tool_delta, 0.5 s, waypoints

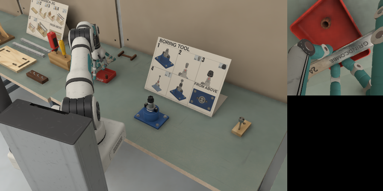R -308 985 1445, 4 100 7, -85 0 53, 24, tips 0 -20 146, 97 -32 142, 11 17 146, -11 16 146, -100 -33 140. Base. Camera 1864, -3 64 76, 100 5 0

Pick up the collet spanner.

R530465407501501501485t500509496i503499498m498492496r502492496l501500501 B500500500
